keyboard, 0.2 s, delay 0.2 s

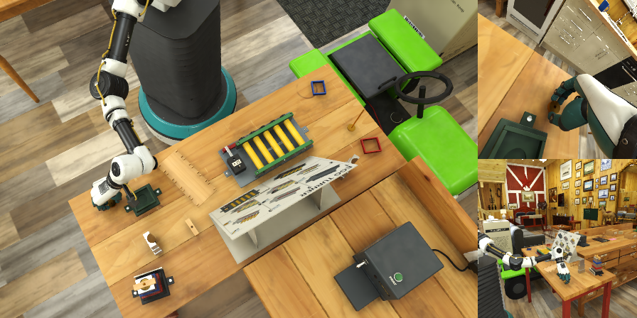R -390 1298 335, 0 100 1, -91 0 -42, 22, tips 15 28 124, 24 65 125, 6 65 125, -10 40 65, -21 39 59. Base. Camera 1315, 3 93 36, 100 -3 0

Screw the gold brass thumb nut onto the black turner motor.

> d14 r23 w2 q4 x17 index 0 -2 -1 middle 0 -2 0 ring 0 0 -1 little -1 0 -2
